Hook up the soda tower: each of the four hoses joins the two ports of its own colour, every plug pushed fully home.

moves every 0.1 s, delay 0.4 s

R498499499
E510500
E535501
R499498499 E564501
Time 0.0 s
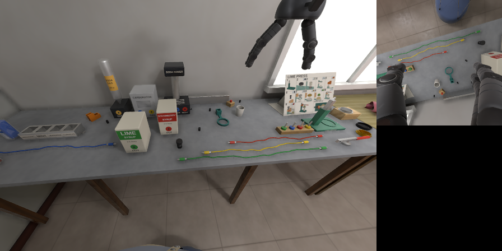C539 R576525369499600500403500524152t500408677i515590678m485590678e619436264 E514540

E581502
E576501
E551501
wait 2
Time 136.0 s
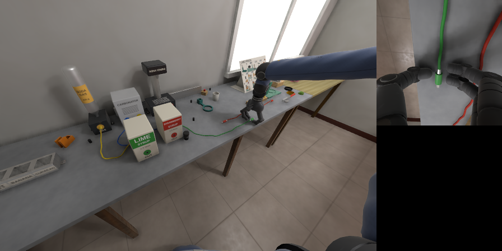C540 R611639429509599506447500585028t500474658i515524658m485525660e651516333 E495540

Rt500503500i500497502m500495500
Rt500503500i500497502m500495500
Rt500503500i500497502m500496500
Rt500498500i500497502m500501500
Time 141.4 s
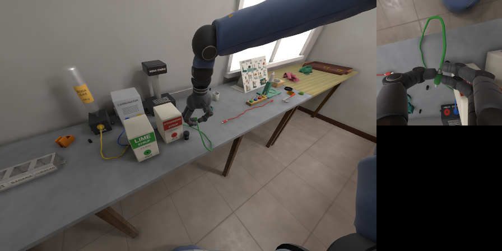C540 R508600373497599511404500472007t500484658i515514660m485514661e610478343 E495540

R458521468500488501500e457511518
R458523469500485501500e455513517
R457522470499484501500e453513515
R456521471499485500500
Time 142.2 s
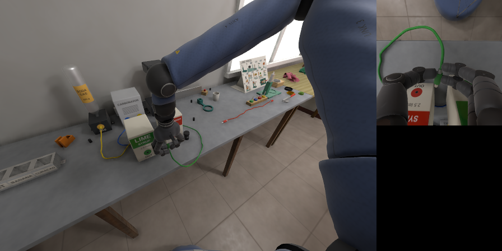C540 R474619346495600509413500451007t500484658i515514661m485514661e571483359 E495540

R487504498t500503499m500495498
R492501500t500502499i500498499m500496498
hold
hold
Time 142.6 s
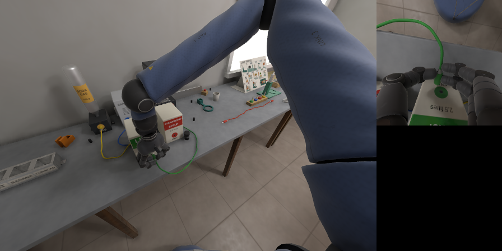C540 R460626338494600508420500440007t500484658i515514661m485514661e553489363 E495540

hold
R498497502500501500500
R496497506500502500500
R495497507
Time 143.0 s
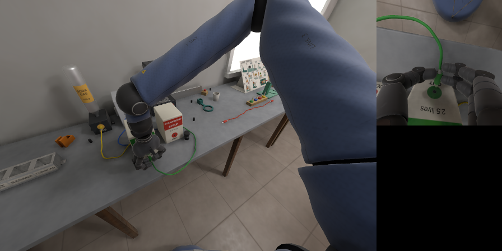C540 R455628337494599508421500439008t500483659i515514661m485514661e549489363 E495540

R496499505
R496499504
R497499503
R497499503
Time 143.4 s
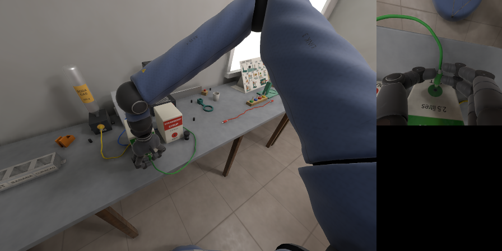C540 R454628339493599508420499440008t500483659i515514661m485514661e549489363 E495540

R497499502
R498499501
Rt500503499
hold
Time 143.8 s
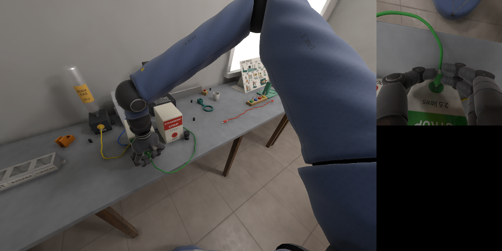C540 R453628341493599508420499440008t500483659i515514661m485514661e549490363 E495540

Rt500504498i500497498m500495497
Rt500506497i500496497m500494496
Rt500510495i500492496m500490495
R499499499501501500500t500515491i500488493m500486492
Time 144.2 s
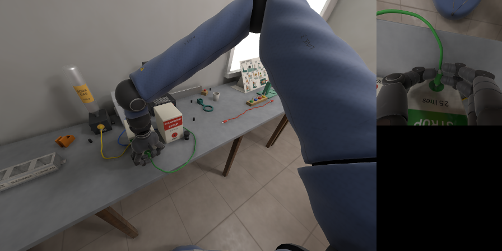C540 R453628342493599508420499440008t500483659i515514661m485514661e549490363 E495540

Rt500516491i500487493m500485492
R499499500t500514492i500489494m500486493
R495499507t500511494i500492495m500489494
R492499513t500512493i500491495m500487494
R493499510t500514492i500489494m500486493
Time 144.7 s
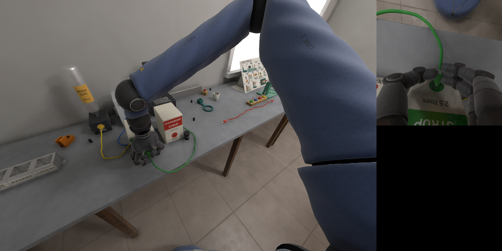C540 R453628342493599508420500441006t500485658i515512660m485514661e548490363 E495540

R495499506t500515491i500488493m500484492
R497499503
hold
hold
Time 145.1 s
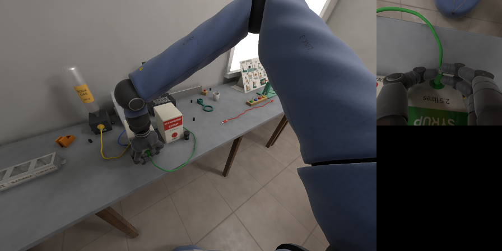C540 R451628344494599508419500441005t500485658i515512660m485514661e548490363 E495540

hold
hold
Rm500485492
R500498499t500509493i500494495m500491494
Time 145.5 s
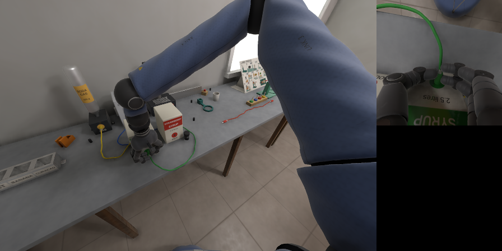C540 R451628345493599509419500441005t500485658i515512660m485514661e548491363 E495540

Rt500498498i500505499m500502498
Rt500489501i500512500m500510499
Rt500488502i500513500m500512499
Rt500490502m500510501
Rt500496500i500504501m500504501
hold
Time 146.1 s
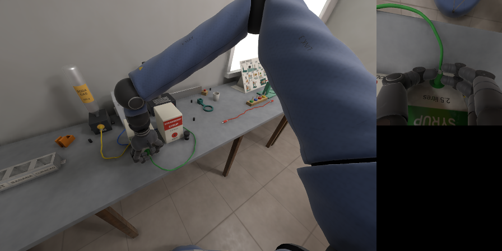C540 R451628345493599509419500441007t500484658i515513660m485514660e548491363 E495540

Rt500501499
hold
hold
hold
R499500499
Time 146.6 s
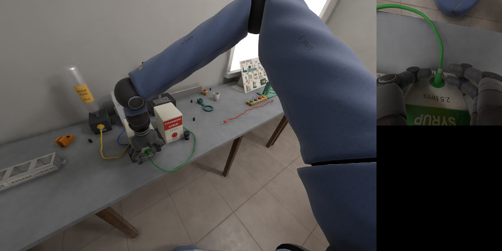C540 R451627345493599509419500441029t500473658i515525660m485525660e548491363 E495540

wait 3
R500494497i500499500
R503488496e507491496
R507478493e513484492
R511469491500499500500e520480490
R518459491500497500500e529475486
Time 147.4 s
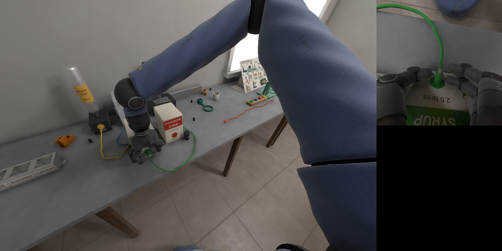C540 R451628345493599509419500441029t500474658i515525660m485525660e548491363 E495540

R525453494500494499500e540472483
R532454500499490499500e551475482
R537459507499487500500e557480481
R540468515499484500500e560487483
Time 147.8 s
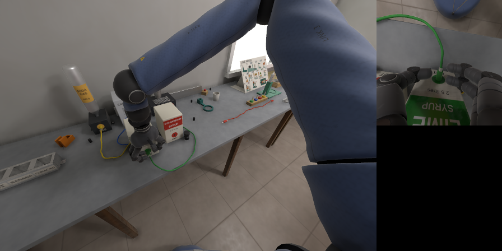C540 R454619343493599509420500441028t500474658i515525660m485525660e553484360 E495540

R541477520500482499500e558495485
R540486525500481499500e553502487
R539492528500480499500e549506489
R537497530500480499500e544509491
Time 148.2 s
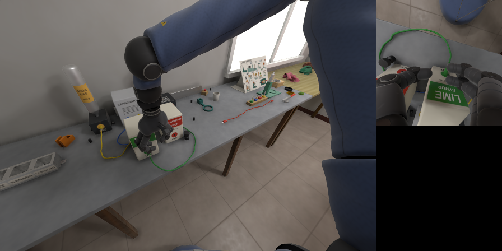C540 R465603343492599508426500432028t500474658i515525660m485525660e573473352 E495540

R537501531500481499500e539511492
R536504532500481499500e536512493
R536504533501481500500e533511492
R536505532501481500500e531510491
